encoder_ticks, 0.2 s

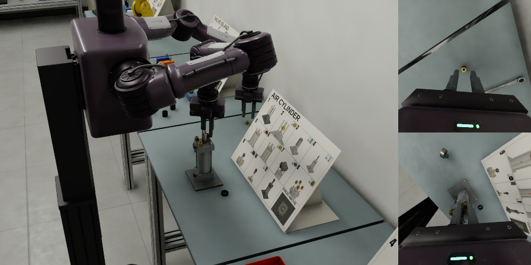R joints 106 9 -108 115 -70 8 132, 339 14 174, 0 0 -100, 89 -46 0, 12. L joints 86 23 -123 45 -61 22 -7, 622 293 47, 0 -1 -100, 82 -58 0, 27. Torso joints 826. Base. Camera -108 -1211 966, 28 81 -52, 95 -32 0
3257,2155,819,3359,1255,2140,3552,12,3031,2315,644,2560,1352,2294,1967,27,826,0,0,2048

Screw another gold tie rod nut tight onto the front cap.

3257,2152,819,3355,1256,2141,3546,26,3031,2315,644,2559,1353,2295,1967,27,826,0,0,2048
